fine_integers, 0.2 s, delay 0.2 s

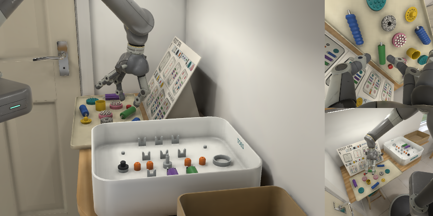R 237 513 85, -17 -1 -99, -98 -5 17, 42, tips 0 -34 176, 30 125 157, 0 32 178, -30 125 157. Base. Camera 1130 -534 539, -55 77 -34, 81 58 0
23711,51291,8526,21771,-20771,-1759,4204,0,-3370,17610,3034,12481,15681,0,3164,17834,-3034,12494,15656,0,0,0

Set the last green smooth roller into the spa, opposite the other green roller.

21220,53296,6656,23149,-19185,-1656,4211,0,-3384,17604,3034,12479,15671,0,3200,17824,-3034,12501,15648,-8,1,2
